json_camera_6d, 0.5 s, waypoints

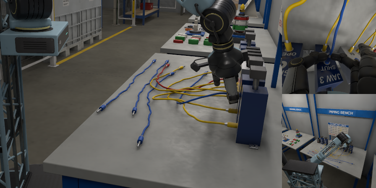R 283 7 1116, 26 79 55, 2 -57 82, 6, tips 0 -16 156, 30 98 175, 0 14 159, -30 97 176. Base. Camera 1293, 4 -94 -33
{"arm": {"position": [0.283, 0.007, 1.116], "rotation": [-0.964, 0.204, 0.169, 0.023, -0.571, 0.820], "gripper": 0.006, "thumb": [0.000, -0.016, 0.156], "index": [0.030, 0.098, 0.175], "middle": [0.000, 0.014, 0.159], "ring": [-0.030, 0.097, 0.176]}, "base": [0.000, 0.000, 0.000]}

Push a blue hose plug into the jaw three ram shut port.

{"arm": {"position": [0.282, 0.007, 1.115], "rotation": [-0.964, 0.205, 0.170, 0.023, -0.571, 0.820], "gripper": 0.000, "thumb": [0.000, -0.015, 0.155], "index": [0.030, 0.114, 0.165], "middle": [0.000, 0.008, 0.155], "ring": [-0.030, 0.113, 0.166]}, "base": [0.000, 0.000, 0.000]}
